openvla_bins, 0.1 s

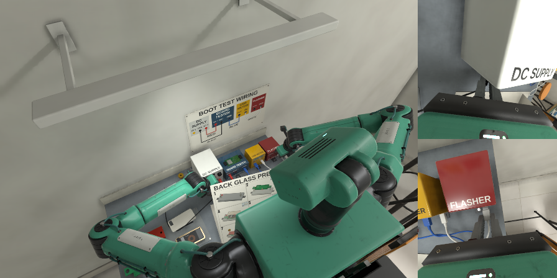R 384 91 1278, -5 46 88, 90 -37 25, 15. L 33 242 1179, 44 29 85, 75 -64 -17, 9. Base. Camera 1108, -5 -64 -77

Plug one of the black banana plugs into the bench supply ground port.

127 127 129 128 128 128 1 128 128 128 128 128 128 0 128 128 128
